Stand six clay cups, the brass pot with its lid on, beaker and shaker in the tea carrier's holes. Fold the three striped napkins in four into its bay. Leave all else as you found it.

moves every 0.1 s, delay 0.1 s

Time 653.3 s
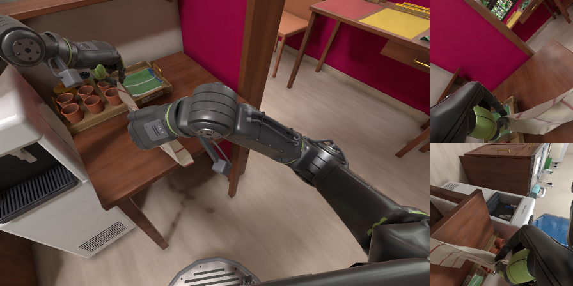C552 R464589330474558577411518457000t511539623i518549623m506545563r490543556l478541551e557596312 L433584369497594533434523428000t515460624i517446625m506455563r490457556l478458551e379543273 E492552

R489511489 L488511489
R488512489501500499500 L488511489500500499500
R488512489 L488511489501500499500
R489512490 L489511490
R490512490 L490512490
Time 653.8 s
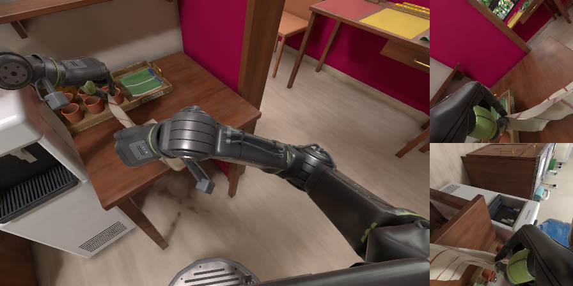C552 R457596324475557578412519458000t511539623i518549623m506545563r490543556l478541551e552600309 L426591364498594534435524428000t515460624i517446625m506455563r490457556l478458551e374548266 E492552

R491512491499499501500 L491512491499500501500
R491512492499499502500 L492512491498500502500
R492512492499500502500 L492512491498500502500
R492512491499500502500 L492511492499500502500
R492512492499500502500 L492511492499500502500
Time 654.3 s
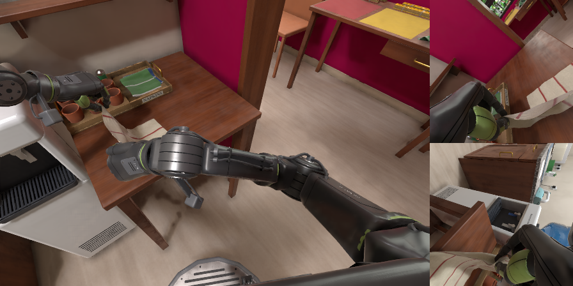C552 R452603320473558577411516457000t511539623i518549623m506545563r490543556l478541551e549604306 L421598360496595532434521428000t515460624i517446625m506455563r490457556l478458551e372550261 E492552

R493511493498500502500 L493510493498500502500
R495508494 L495508494
R497504496500500501500 L497504496499500501500
R499501497500500501500 L499501498500500501500
L500499499
